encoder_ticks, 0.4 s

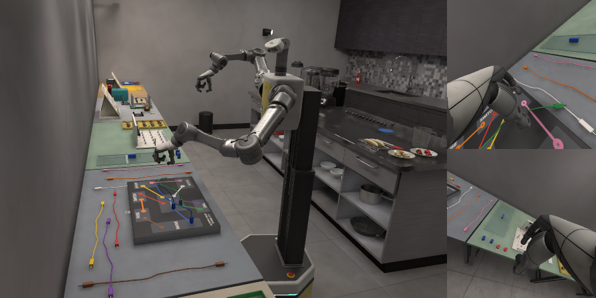R joints 49 115 -41 123 -81 51 -149, 464 -368 407, 0 7 -100, 100 7 0, 14, tips 16 29 122, 18 72 124, 7 47 80, -11 43 72. L joints 35 55 -47 110 35 -57 56, 671 245 135, 6 -17 -98, -99 12 -8, 19, tips 16 -26 122, 17 -75 124, 7 -48 80, -11 -44 71. Torso joints 851. Base. Camera 510 1853 759, -8 -94 -32, -100 7 4
2604,3352,1586,3448,1128,2632,353,14,16,29,122,18,72,124,7,47,80,-11,43,72,2445,2670,1512,3296,2448,1405,2684,19,16,-26,122,17,-75,124,7,-48,80,-11,-44,71,851,0,0,2048

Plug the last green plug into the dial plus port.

2604,3352,1586,3448,1129,2631,353,14,16,29,122,18,72,124,7,47,81,-11,44,72,2416,2623,1494,3234,2401,1452,2668,19,15,-27,122,17,-75,123,7,-48,79,-11,-43,71,851,0,0,2048
